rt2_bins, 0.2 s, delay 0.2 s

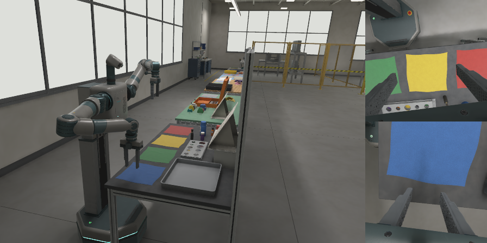R 390 -418 118, 0 0 -100, 100 -6 0, 59. L 269 353 386, 0 -2 -100, -2 100 -2, 128. Base. Camera 990 -1729 832, -21 93 -29, 97 23 3

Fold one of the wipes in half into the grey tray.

0 128 128 128 128 128 128 137 135 127 123 116 127 140 0 128 128 128
